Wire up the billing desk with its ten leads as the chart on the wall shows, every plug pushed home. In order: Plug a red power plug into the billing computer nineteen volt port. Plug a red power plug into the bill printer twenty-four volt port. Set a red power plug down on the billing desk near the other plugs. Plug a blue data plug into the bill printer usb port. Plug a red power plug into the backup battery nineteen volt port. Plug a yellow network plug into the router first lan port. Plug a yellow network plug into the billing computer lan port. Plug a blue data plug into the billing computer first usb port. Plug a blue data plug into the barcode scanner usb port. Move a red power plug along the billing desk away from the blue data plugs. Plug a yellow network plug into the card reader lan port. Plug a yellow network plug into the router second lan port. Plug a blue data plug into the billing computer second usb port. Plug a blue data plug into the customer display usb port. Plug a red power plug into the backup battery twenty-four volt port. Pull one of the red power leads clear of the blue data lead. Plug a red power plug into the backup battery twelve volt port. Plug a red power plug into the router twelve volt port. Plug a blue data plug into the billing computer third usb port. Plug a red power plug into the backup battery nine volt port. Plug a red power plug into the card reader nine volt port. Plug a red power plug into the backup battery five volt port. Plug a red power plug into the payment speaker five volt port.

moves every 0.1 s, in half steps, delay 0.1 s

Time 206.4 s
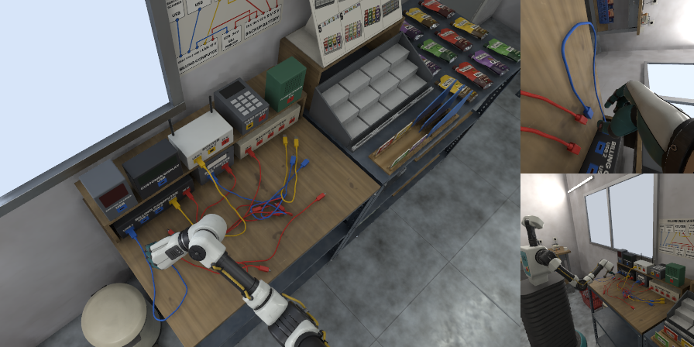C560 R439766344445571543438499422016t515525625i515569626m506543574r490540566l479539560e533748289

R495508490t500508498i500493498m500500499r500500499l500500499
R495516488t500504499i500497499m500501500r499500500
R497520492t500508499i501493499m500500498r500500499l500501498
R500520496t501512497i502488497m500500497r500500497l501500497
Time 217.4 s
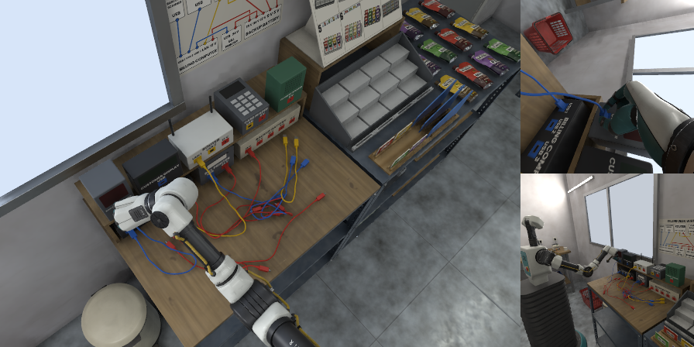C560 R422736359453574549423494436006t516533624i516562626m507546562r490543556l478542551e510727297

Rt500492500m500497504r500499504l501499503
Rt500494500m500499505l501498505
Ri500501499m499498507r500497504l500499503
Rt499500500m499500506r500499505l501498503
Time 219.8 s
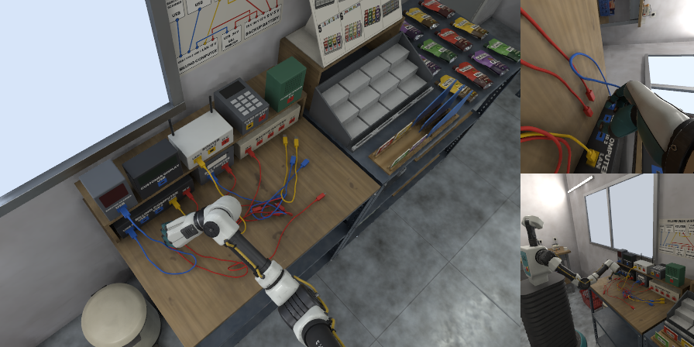C560 R448766360447571546434500425016t515525624i515569625m506543574r490540566l479539559e539742298

hold
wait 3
R500506498500498500500t500502500i500497500
R500516500500496500500t501507499i501493499m500500499r500500499
R500524500t500502500i500497500m500501500r500500501
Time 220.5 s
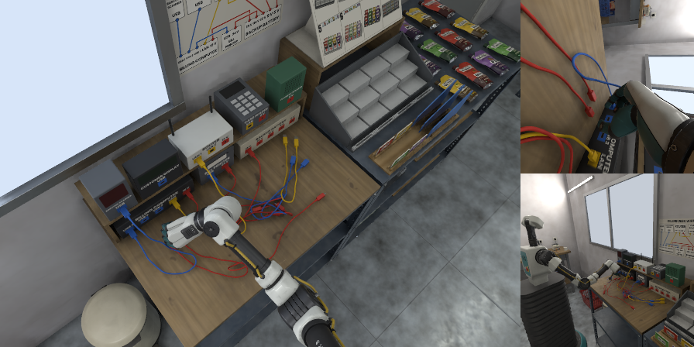C560 R448768360446571546435500424013t515527624i515567625m506543574r490540566l479539559e538742298

R502526500t501509498i501492498m500500499r500500499l500500499
R502524498t500497501i500502501m500500501r500500501l501500500
R502520498t501506499i501494499m500500499r500500499l500500499
R502514498t499495501i499504501m500500501r500500501l500500501
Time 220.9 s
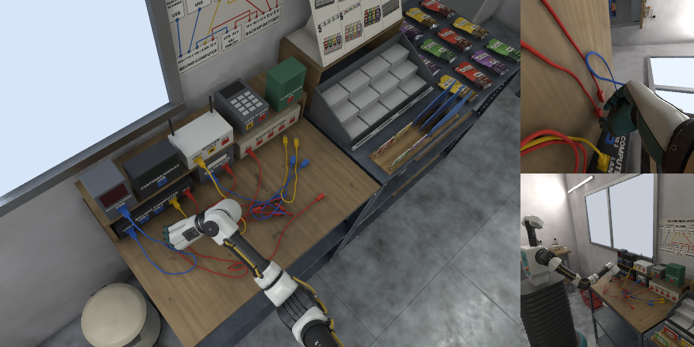C560 R448774360446571545436500424008t515530624i516564625m506543574r490540566l479539559e538742297

R502512498
Ri498506501
Ri499505501
hold
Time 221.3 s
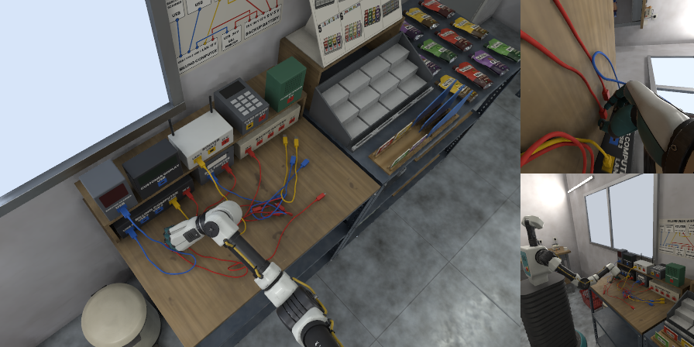C560 R448775360446571545435500424013t515527624i515565625m506543574r490540566l478539560e538742297

hold
Rt500505500i500497500
Rt500504500
Rt500504500i500496500
R500500496t500504500i500496500
R500498496i500497500
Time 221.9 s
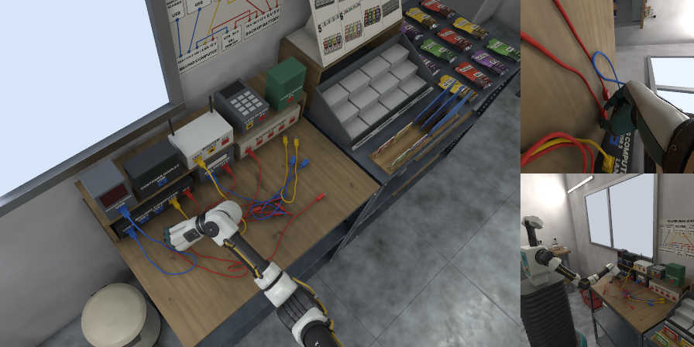C560 R448776360446571545435500424007t515531624i515562625m506543574r490540566l478539560e538742297

R500496496502498500500t500503500i500496500
Rt500504500i500496500
Rt500499500i500497500
Rt501510497i502490497m500500499r500500499l500500499
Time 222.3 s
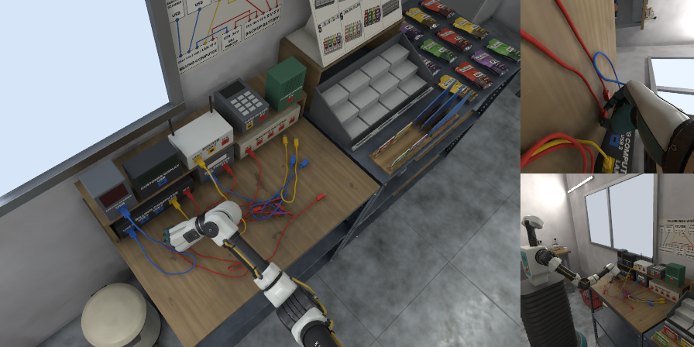C560 R448776360445571545436500423003t515534624i516559626m506543574r490540566l478539560e538743297

Rt502520493i503480492m500500497r500500497l501500497
Rt502517495i503484494
Rt501512497i502488496m500500497r500500497l501501497
Rm500500497r500500497l501501497
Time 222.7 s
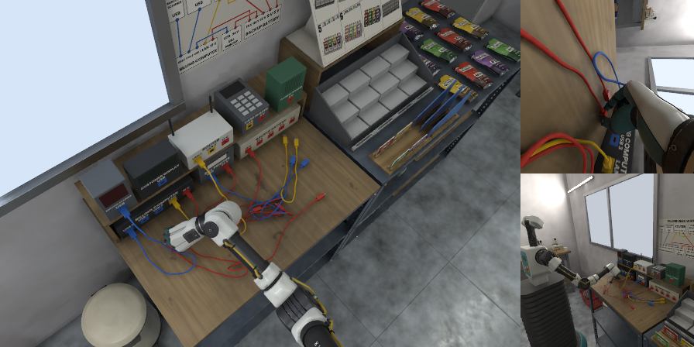C560 R448776360446571545436500423000t515535624i516558625m506544572r490540564l479539557e538743297

Rt501512496m500500497r500500497
Ri502487496m500500497r500500497l500500498
Rm500500497r500500497l500500498
hold
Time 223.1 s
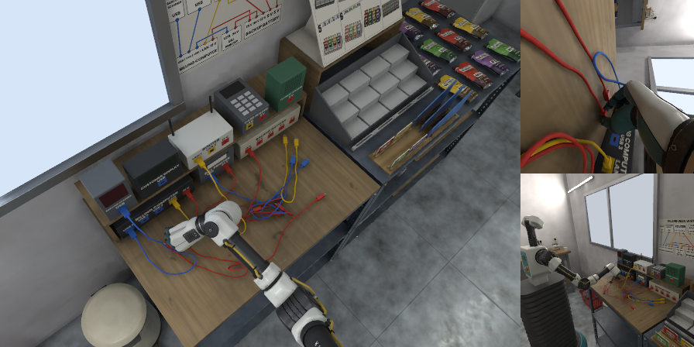C560 R448776360446571545436500423001t515535624i516558626m507544569r490540561l479540555e538743297

R500494498t501513496i502487495m500500497r500501497l500501498
R502480502502498500500
R506460503504494502500m500500497
R508434501508490503500r499501499l500501499
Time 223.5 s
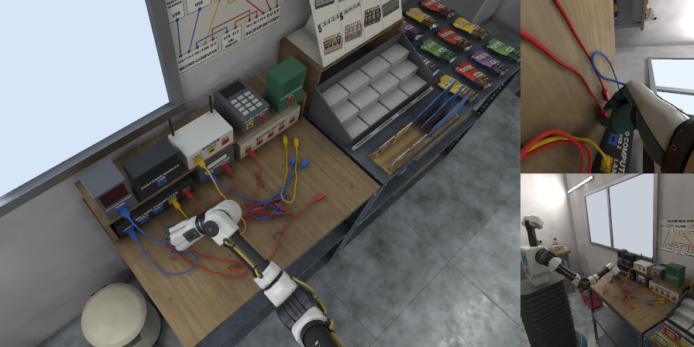C560 R448772361445570545437501422001t514535624i516558626m507544565r491541557l479541552e538742298

R512418495508486503500
R517404488510480503500m500501499r499501499
R525394486514476501500
R529390485516476498500t502516495i503484494m500501499r500502499
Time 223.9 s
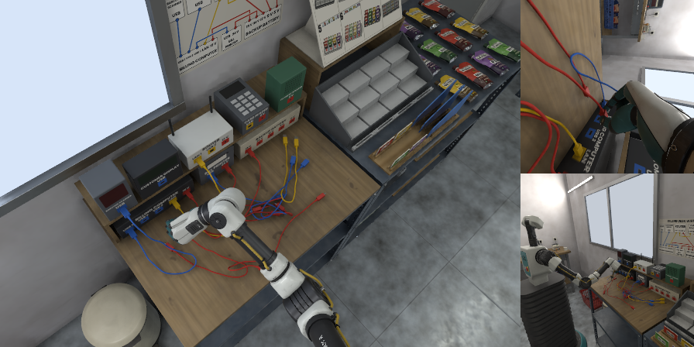C560 R451757360439566543446505416001t514535624i516558626m507544563r490542556l478542551e542739301

R528386483516478498500t502519494i503482493
R528388483516478498500t503521492i504479491
R530388483518480498500t503524491i504477490
R533386487518482498500t503526489i505474488
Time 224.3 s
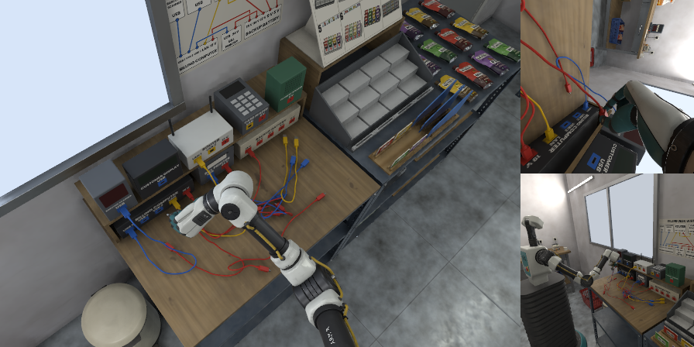C560 R457735357433562541460516410001t515536624i516558626m507545563r490543556l478542551e547732308

R535390487518484498500t503527488i505473487
R535388489518486500500
R535390489518488500500t504526489
R535388489516490502500
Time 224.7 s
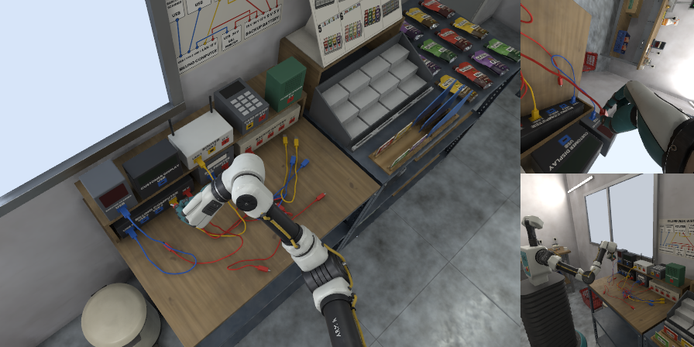C560 R464713355429556542469528409000t514536624i516558626m507545563r490543556l478542551e552723315

R535390489514492503500t504519493i503480492
R537390490513494505500t504512496i502487495l500500499
R537392490513494507500t504513496i502485495
R537390490511496509500t503512496i502486495
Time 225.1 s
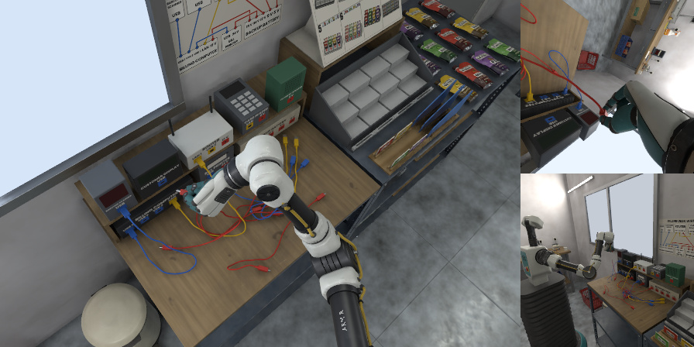C560 R472688353424549543474537411001t515536624i517558626m507545563r490543556l478542550e556708321

R535392489507498511500
R537392490503500514500
R541392492501502514500
R544394494500502516500
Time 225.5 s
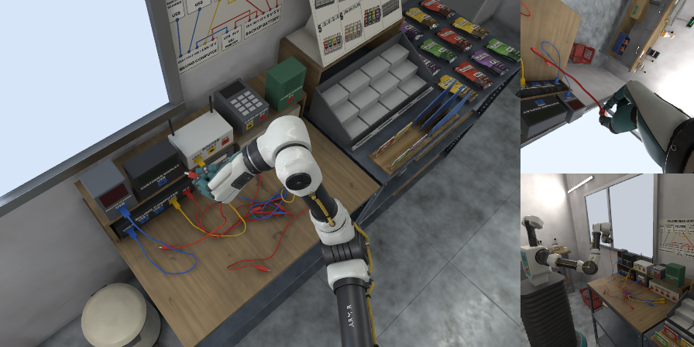C560 R480666352420541545470538412001t515535624i516558626m507545563r490543556l478542550e559698324

R546396493498502518500t502514495i502485494l500500501
R552396493496502519500t501513496i501486495
R560402494492504519500
R570414501485506516500i502487495
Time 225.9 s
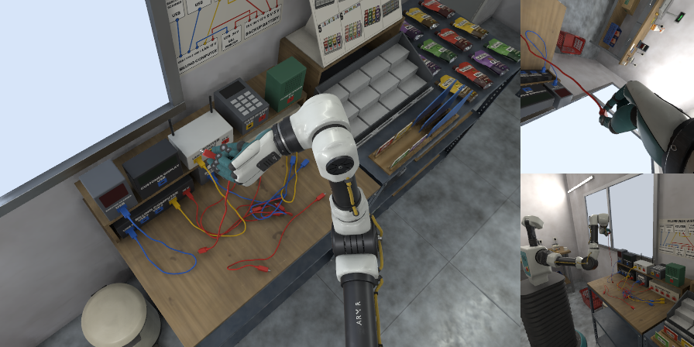C560 R490645351417532545465531412002t515535624i516558626m507545563r490543556l478542551e563688325

R585430508479508512500t502515495i503485494
R596456517475512507500
R603480524470514501500t501513496i502487496
R603498526467514495500
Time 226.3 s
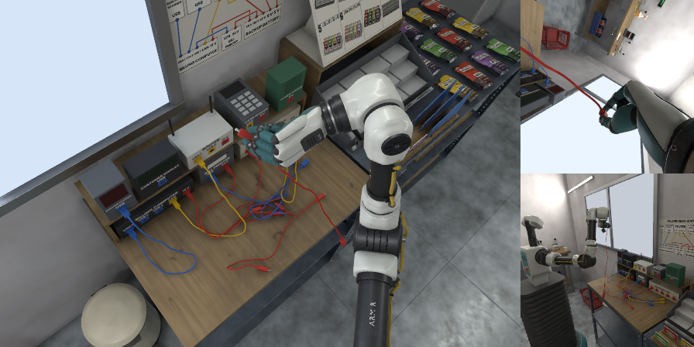C560 R509636355419536545456513411001t515535624i516558626m507545563r490544556l478542551e575681323

R599510524465516491500
R591520521465516489500t502515495i502485494
R578528514467514487500t502513496i502486495
R550540501468506483500
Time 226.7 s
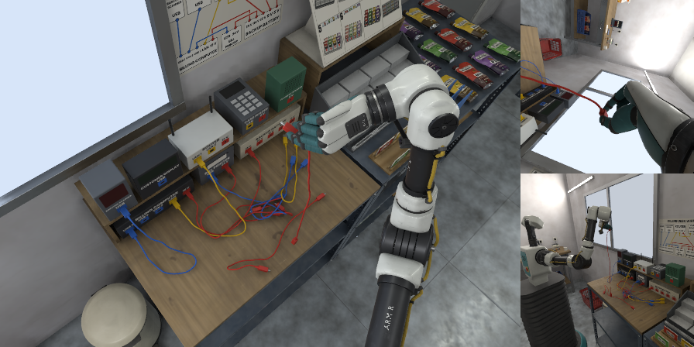C560 R529641360426552542448495415001t515535624i516558626m507545563r490544556l478542551e587678319

R517554488468496479500i502487495
R482568476472488477500
R459574468478480476500t502515495i503486494
R446576459482476478500
